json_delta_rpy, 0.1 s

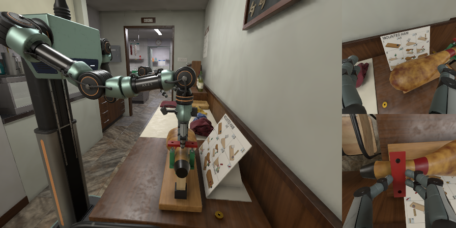R 660 -190 281, -1 2 -100, -13 99 2, 25, tips 0 -21 145, 12 21 146, -12 20 146. L 547 220 389, 84 -19 -51, -26 -96 -7, 126, tips 0 90 136, 12 -89 137, -12 -89 137. Base. Camera 722 -727 556, -19 94 -30, 98 20 1

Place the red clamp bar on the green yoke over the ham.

{"right": {"position": {"x": 0.1, "y": 0.2, "z": -1.2}, "grip": 0.08}}
